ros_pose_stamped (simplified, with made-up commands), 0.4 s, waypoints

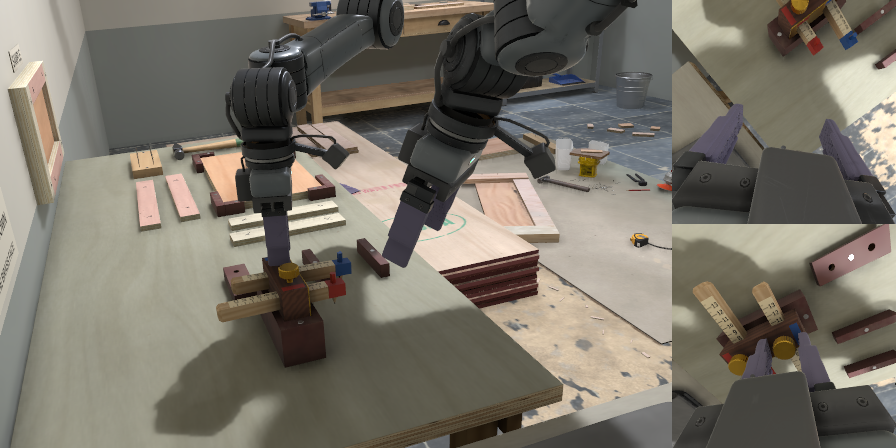R 308 32 117, 0 0 -100, -23 -97 0, 34. L 184 213 191, 25 -25 -93, -71 -71 0, 94. Base. Camera 444 822 482, -25 -89 -38, -96 29 -6
right_pose: {position: {x: 0.3084, y: 0.0318, z: 0.1175}, orientation: {x: 0.993, y: -0.117, z: 0.001, w: 0.000}}
right_gripper: {position: 0.0344}
left_pose: {position: {x: 0.1839, y: 0.2131, z: 0.1906}, orientation: {x: 0.908, y: -0.377, z: 0.169, w: 0.070}}
left_gripper: {position: 0.0940}
base: {forward: 0.0000, left: 0.0000, turn_left: 0.000}

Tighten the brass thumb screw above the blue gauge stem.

right_pose: {position: {x: 0.3088, y: 0.0316, z: 0.1174}, orientation: {x: 0.947, y: 0.322, z: 0.000, w: 0.000}}
left_pose: {position: {x: 0.1839, y: 0.2129, z: 0.1905}, orientation: {x: 0.908, y: -0.377, z: 0.169, w: 0.070}}
base: {forward: -0.0001, left: 0.0000, turn_left: 0.000}
